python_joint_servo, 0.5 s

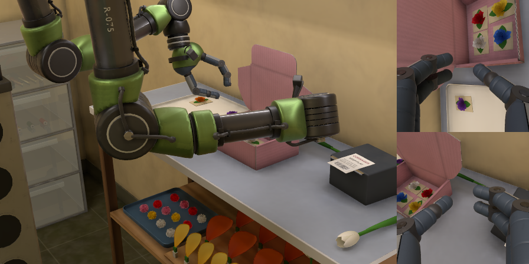R joints 24 -5 96 69 -99 13, 533 -193 152, 76 49 -43, 55 -83 4, 26, tips 0 -22 146, 12 21 146, -12 21 146. L joints 1 4 102 20 -112 -22, 543 119 146, 49 -54 -68, -75 13 -65, 25, tips 0 22 146, 12 -21 146, -12 -21 146. Torso joints 715. Base. Camera -326 -1044 651, 52 76 -40, 81 -58 -4
right.servo_j([0.411, -0.084, 1.678, 1.210, -1.731, 0.224])
right.gripper.move(0.026)
right.move_thumb(0.000, -0.022, 0.146)
right.move_index(0.012, 0.021, 0.146)
right.move_middle(-0.012, 0.021, 0.146)
left.servo_j([0.022, 0.074, 1.781, 0.355, -1.950, -0.380])
left.gripper.move(0.025)
left.move_thumb(0.000, 0.022, 0.146)
left.move_index(0.012, -0.021, 0.146)
left.move_middle(-0.012, -0.021, 0.146)
torso.move(0.715)
base.move(0.000, 0.000, 0.000)

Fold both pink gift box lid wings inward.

right.servo_j([0.340, -0.002, 1.610, 1.226, -1.693, 0.280])
right.move_index(0.012, 0.022, 0.146)
right.move_middle(-0.012, 0.022, 0.146)
left.servo_j([0.235, 0.122, 1.603, 0.865, -1.905, 0.000])
left.move_thumb(0.000, 0.022, 0.145)
